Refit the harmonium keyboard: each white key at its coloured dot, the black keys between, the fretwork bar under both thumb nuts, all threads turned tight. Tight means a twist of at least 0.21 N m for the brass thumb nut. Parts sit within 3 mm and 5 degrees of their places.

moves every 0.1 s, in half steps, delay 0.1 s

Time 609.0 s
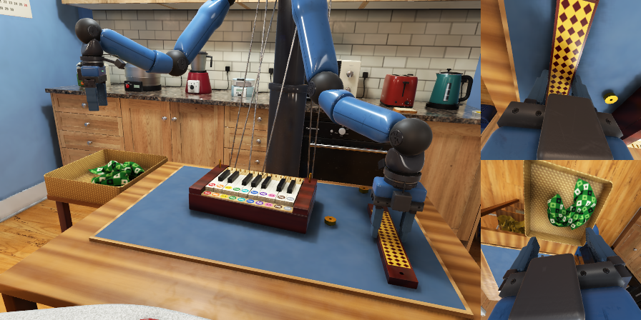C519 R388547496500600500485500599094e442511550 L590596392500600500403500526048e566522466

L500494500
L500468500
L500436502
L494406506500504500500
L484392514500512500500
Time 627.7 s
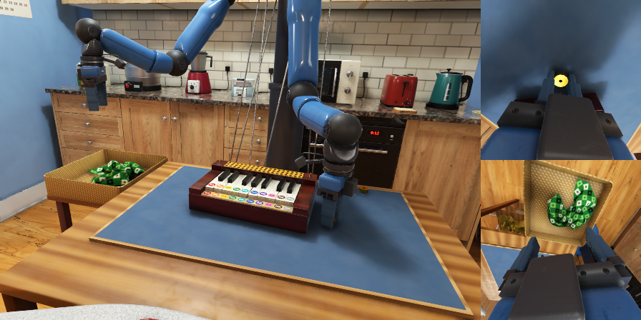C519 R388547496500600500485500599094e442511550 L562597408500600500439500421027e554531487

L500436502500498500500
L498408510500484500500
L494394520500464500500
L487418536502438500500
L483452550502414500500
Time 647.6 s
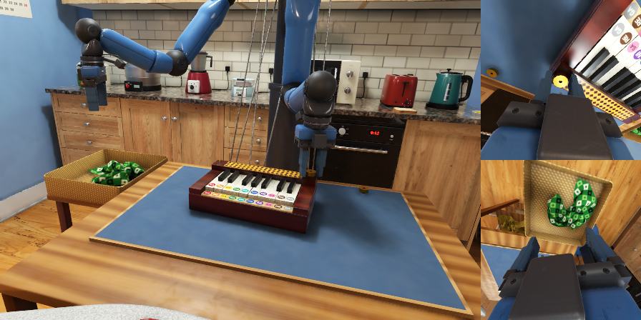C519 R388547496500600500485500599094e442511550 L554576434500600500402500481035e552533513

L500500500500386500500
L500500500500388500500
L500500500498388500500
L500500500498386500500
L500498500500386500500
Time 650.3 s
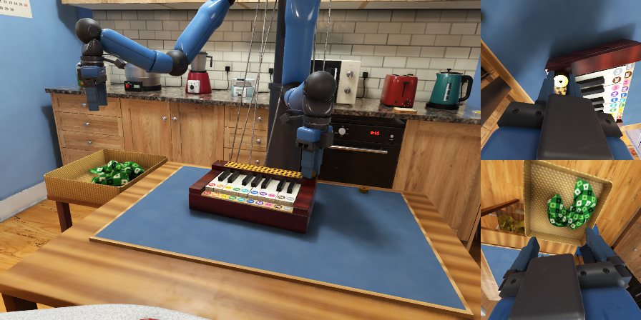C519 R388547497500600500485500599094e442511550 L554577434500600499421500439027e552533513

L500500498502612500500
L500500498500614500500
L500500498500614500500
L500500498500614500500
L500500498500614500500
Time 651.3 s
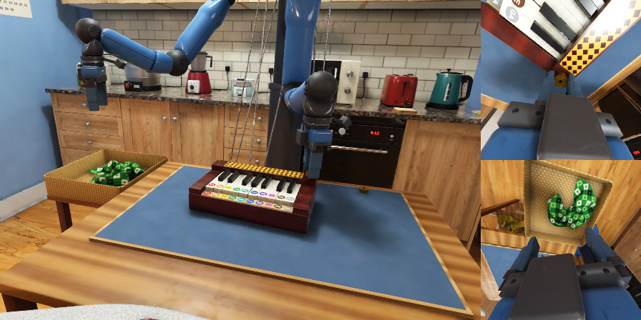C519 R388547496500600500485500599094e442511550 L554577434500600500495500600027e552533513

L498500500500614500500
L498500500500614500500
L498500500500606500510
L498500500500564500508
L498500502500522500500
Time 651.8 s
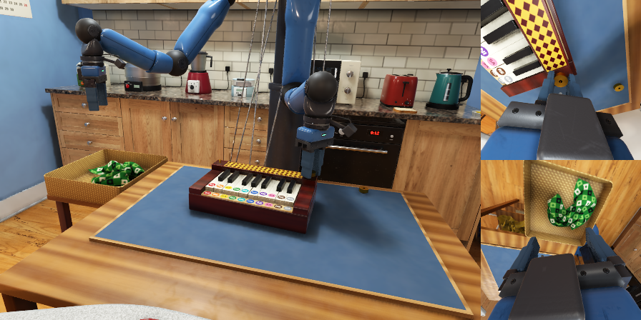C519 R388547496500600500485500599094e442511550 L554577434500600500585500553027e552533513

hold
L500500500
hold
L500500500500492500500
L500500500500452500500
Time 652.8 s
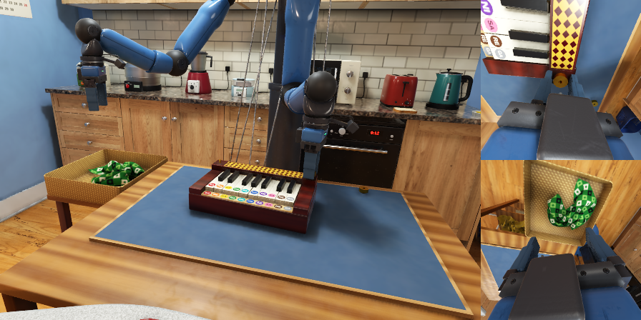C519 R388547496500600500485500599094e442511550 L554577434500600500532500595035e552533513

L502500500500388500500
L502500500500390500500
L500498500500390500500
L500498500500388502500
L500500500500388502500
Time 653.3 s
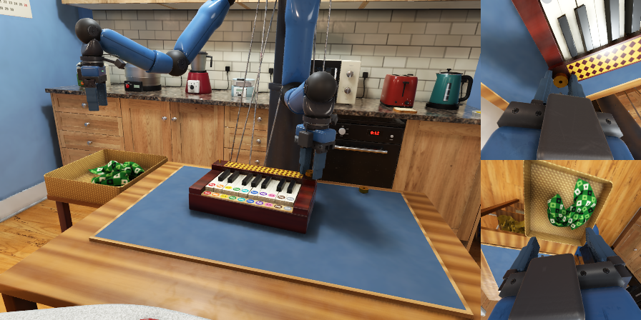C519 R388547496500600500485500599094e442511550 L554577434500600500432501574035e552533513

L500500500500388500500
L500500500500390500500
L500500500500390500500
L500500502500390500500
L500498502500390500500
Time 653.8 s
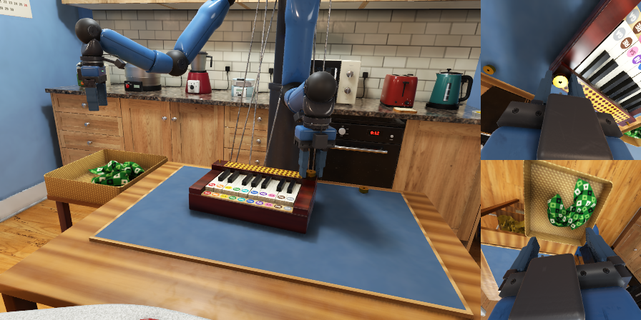C519 R388547496500600500485500599094e442511550 L554577434500600500403500476035e552533513

L500498500500388500500
L500500500500388500500
L500500500500390500500
L502500500500390500500
L502500500500388500500
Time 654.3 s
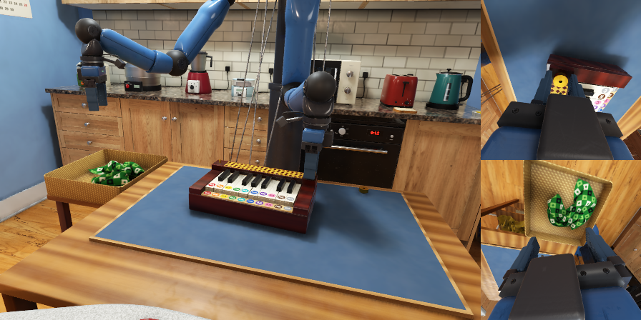C519 R388547496500600500485500599094e442511550 L554577434501600500474500403035e552533513

L500500500500396500465
L500498500498436500500
hold
L500500500500498500500
hold
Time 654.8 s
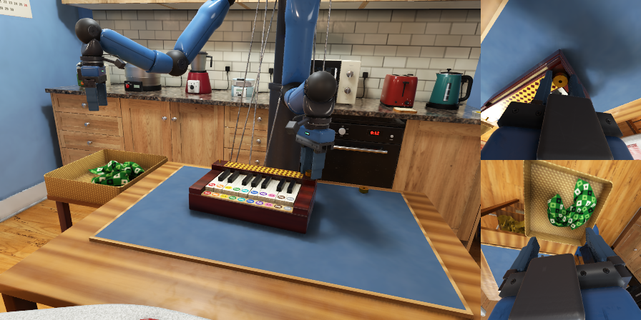C519 R388547496500600500485500599094e442511550 L554577434500600500544500410031e552533513

L500500500
L500500500500508500500
L500500500500548500500
L500500500500590500500
L500500500500608500500
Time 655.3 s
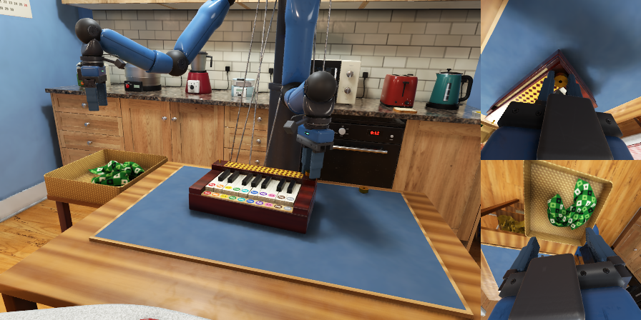C519 R388547496500600500485500599094e442511550 L554577434500600500529500404027e552533513

L500500500500610500500
L500500500500610500500
L500500500500612500500
L500500500500612500500
L500500500500612500500
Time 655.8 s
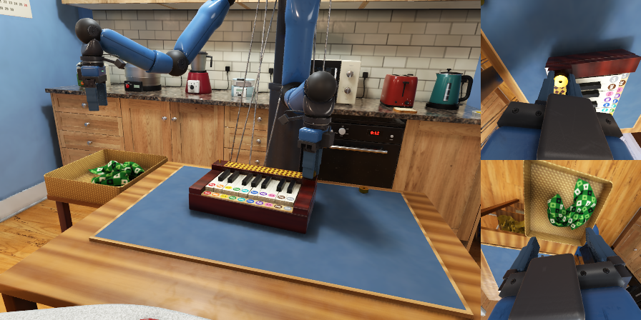C519 R388547496500600500485500599094e442511550 L554577434500600500431500428027e552533513

L500500500500612500500
L500500500500612500500
L500500500500612500500
L500500500500612500500
L500502500500610500500
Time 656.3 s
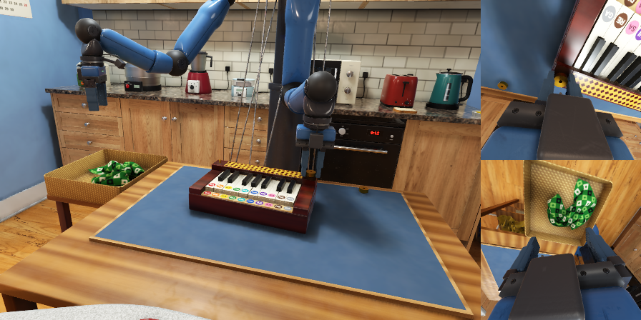C519 R388547496500600500485500599094e442511550 L554577434500600500404500526027e552533513

L500502500500610500500
L500502500500612500500
L500502500500612500500
L500502500500612500500
L500502500500612500500
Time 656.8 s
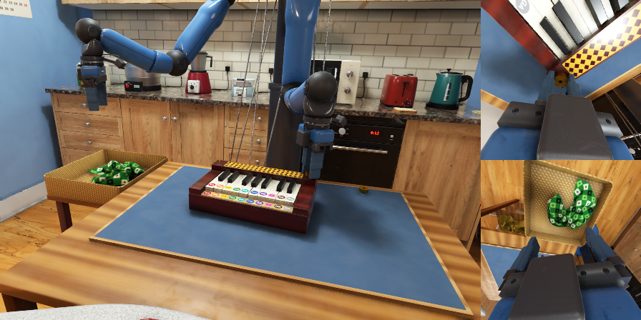C519 R388547497500600500485500599094e442511550 L554577434500600500477500597027e552533513

L500502500500610500500
L500502500500604500500
L500502500500576500500
L500502500500544500500
L500502500500532500500
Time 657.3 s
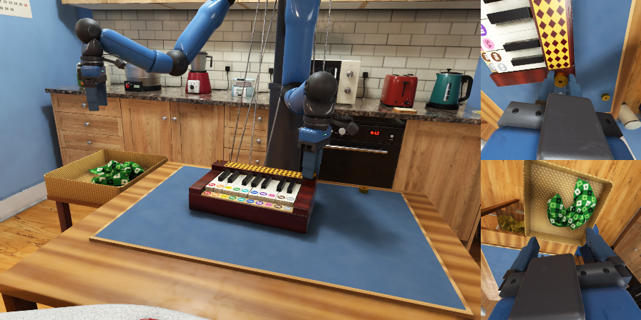C519 R388547497500600500485500599094e442511550 L554577434500600500565500576027e552533513

L500502500500530500500
L500502500500528500500
L500500500500528500500
L500500500500528500500
L500500500500526500510
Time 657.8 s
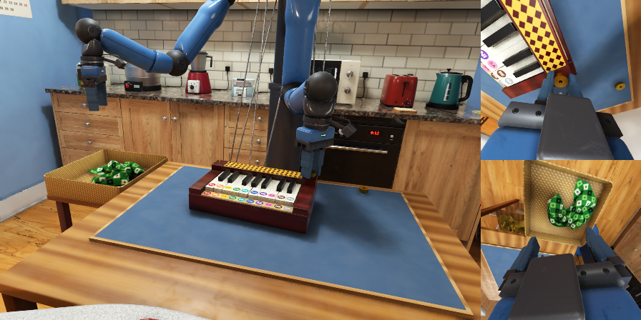C519 R388547497500600500485500599094e442511550 L554577434500600500583500555027e552533513

L500500500500518500507
hold
hold
hold
hold
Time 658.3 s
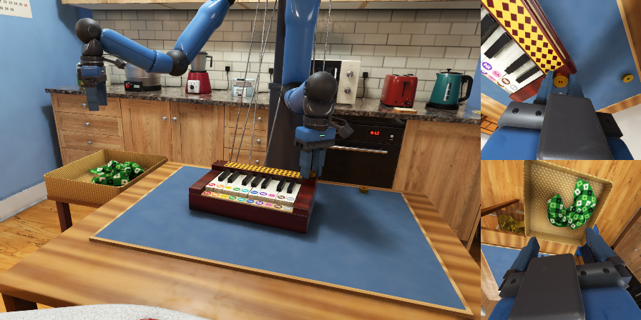C519 R388547497500600500485500599094e442511550 L554577434500600500590500544035e552533512

hold
hold
L500486500
L500474500
L506476502500494500500
L518484504500486500503
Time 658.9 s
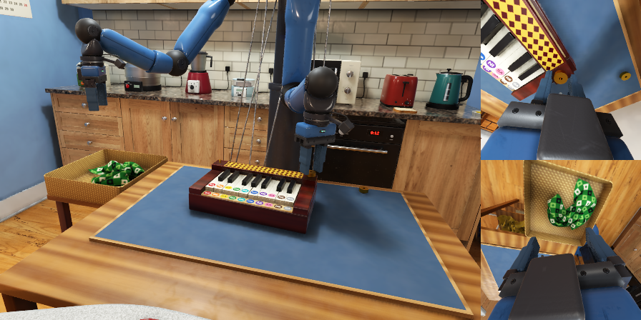C519 R388547496500600500485500599094e442511550 L554574434500600500590500544034e552533512

L550494509500466500500
L584498517500444500500
L608500530500426500500
L619502542500412500500
L619512556500408498500
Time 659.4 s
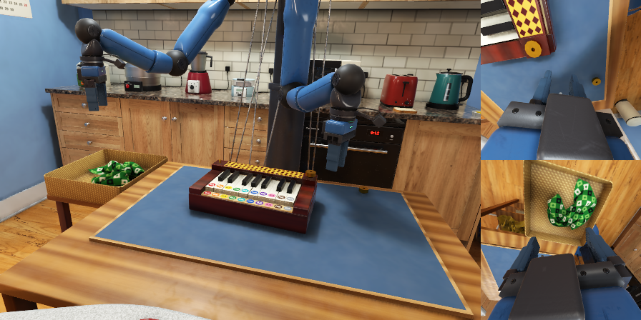C519 R388547496500600500485500599094e442511550 L574572439499600500557501582037e551533513

L615528566500410498500
L595552565500422498500
L573570557502436498500
L543568537502460498500
L520554516500484498500
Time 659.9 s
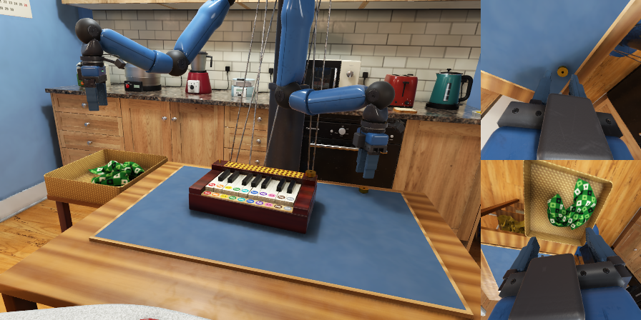C519 R388547497500600500485500599094e442511550 L600585454499600500489500599037e547533514

L506530504500496498500
hold
hold
L500500502
hold
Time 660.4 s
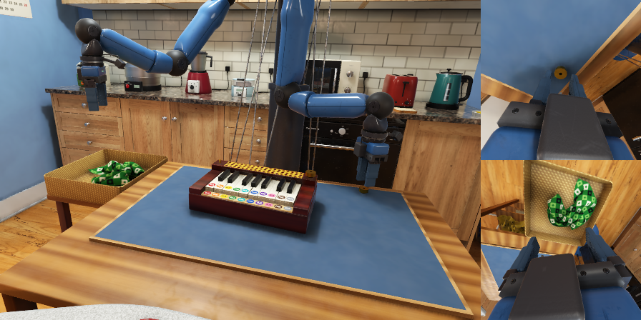C519 R388547496500600500485500599094e442511550 L601590455500600500485500599037e547533514

hold
hold
L500506500500514500500
L500516500500528500500
L500522500500524500500
L500522500500514500500
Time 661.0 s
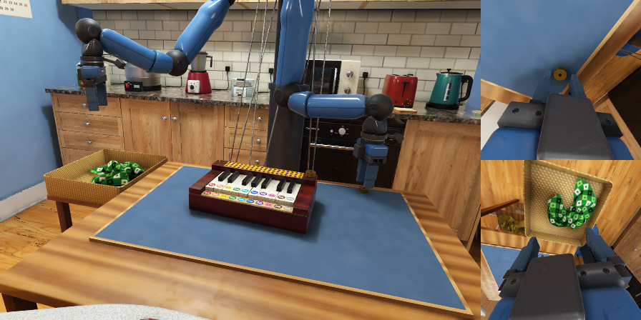C519 R388547496500600500485500599094e442511550 L601592456500600500495500600037e547533514

L502520500
L500516500
L500508500
L500504500500500500480
hold
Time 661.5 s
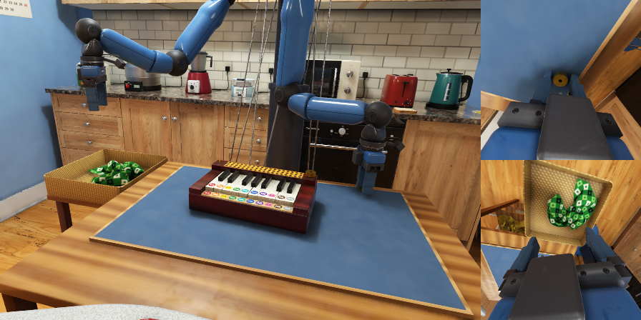C519 R388547496500600500485500599094e442511550 L602597455500600500502500600037e547533514

hold
hold
hold
hold
L500494502
L500470502
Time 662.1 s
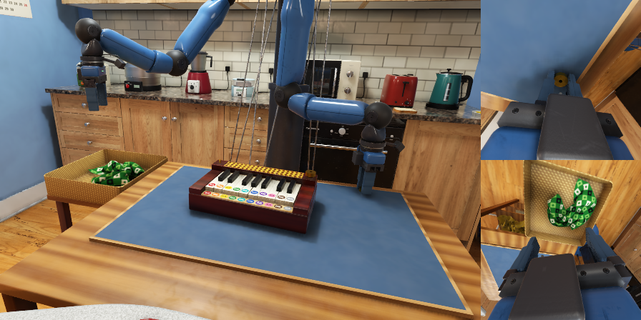C519 R388547496500600500485500599094e442511550 L602597455500600500502500600027e547533514

L500442500
L496412496500496500500
L488396490500488500500
L464414471500464500500
L439442451502442502500
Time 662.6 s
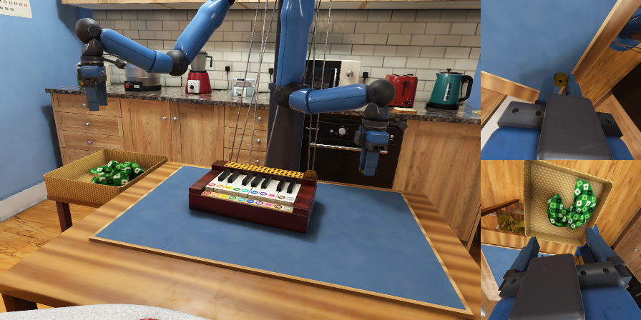C519 R388547496500600500485500599094e442511550 L600579455500600499497501600027e547533514

L423470445500430502500
L415490445500422500500
L411500449500420502500
L407500455498420502500
L405500463498420502500
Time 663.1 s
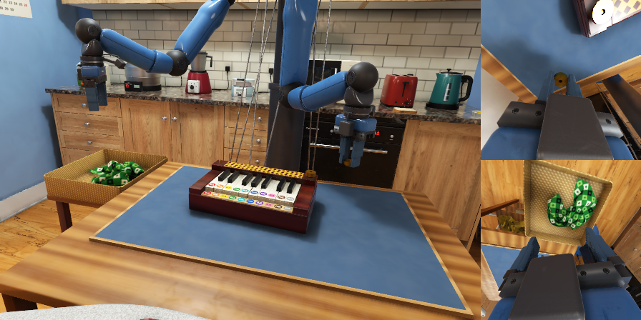C519 R388547496500600500485500599094e442511550 L579571441501600500436500577027e550533513

L402500470500420502500
L398502478500420502500
L396502484500420500500
L396500492500420500500
L396500500498420502500
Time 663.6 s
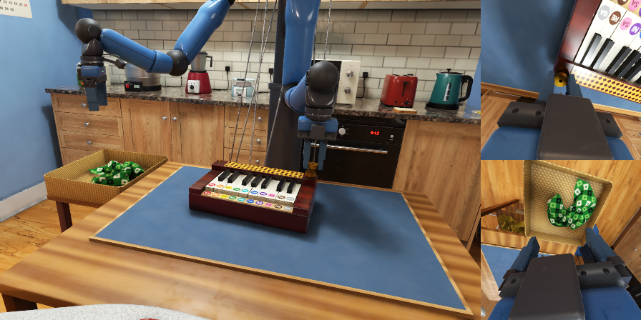C519 R388547496500600500485500599094e442511550 L552571434501600500401501512027e552534511

L398500508498420502500
L398500516500420502500
L398500524500420502500
L402500530500420502500
L403500537500420502500
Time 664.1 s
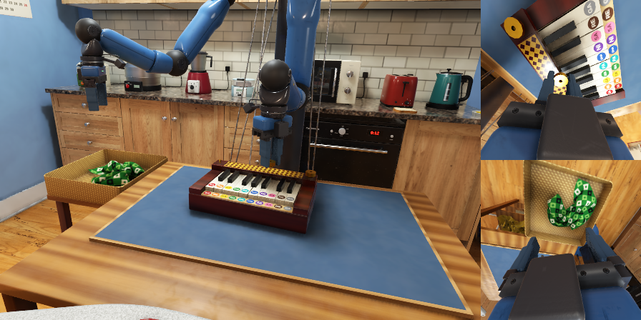C519 R388547496500600500485500599094e442511550 L524571438501600500420501440027e553534509

L405500547500420502500
L409502553500420502500
L417504555500424502500
L427506553500430502500
L445508541500446502500
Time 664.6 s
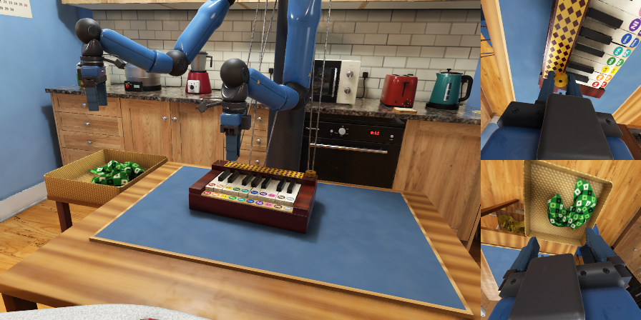C519 R388547496500600500485500599094e442511550 L499571451501600500482500402027e551534507

L470508524502470500500
hold
L498502502500498502500
hold
hold
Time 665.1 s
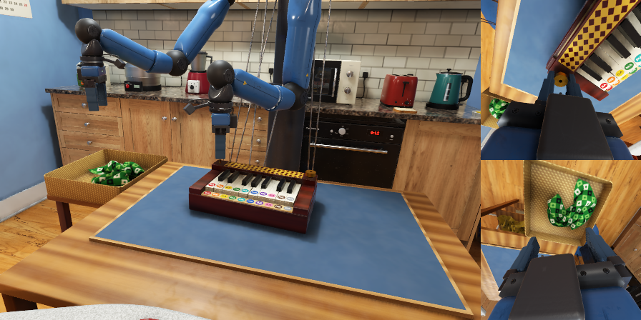C519 R388547496500600500485500599094e442511550 L491573457500600500509500400027e551534507

hold
hold
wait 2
L500500500
L498502500
L498506500
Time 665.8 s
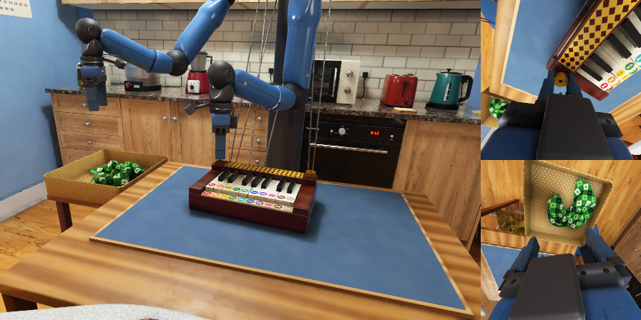C519 R388547496500600500485500599094e442511550 L491573457500600500509500400027e551534507

L498508500
L500510500
L500510500
L500508500
hold
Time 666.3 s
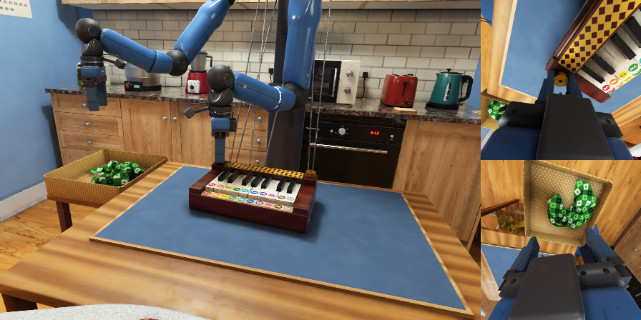C519 R388547496500600500485500599094e442511550 L491576457500600500509500400027e551534507

hold
hold
L500502500500548500500
L500502500500596500500
L500502500500612500500
L500502500500614500500
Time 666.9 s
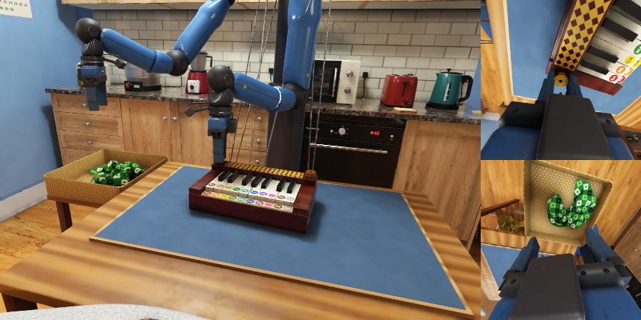C519 R388547497500600500485500599094e442511550 L491576457500600500473500404027e551534507

L498502500500614500500
L498502500500614500500
L498502498500616500500
L498502498500614500500
L498502498500614500500
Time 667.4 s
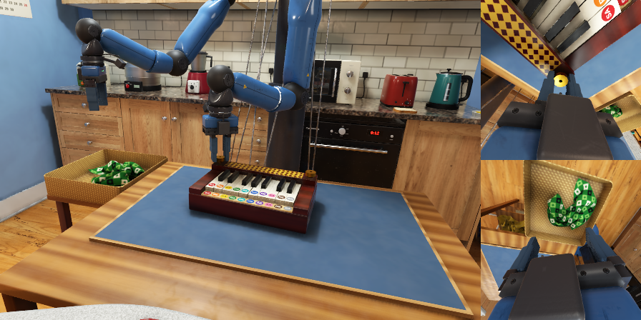C519 R388547497500600500485500599094e442511550 L491576457500600500402500479027e551534507

L498502498500614500500
L498502498500614500500
L498502498500616500500
L496502498500616500500
L496502498500614500500
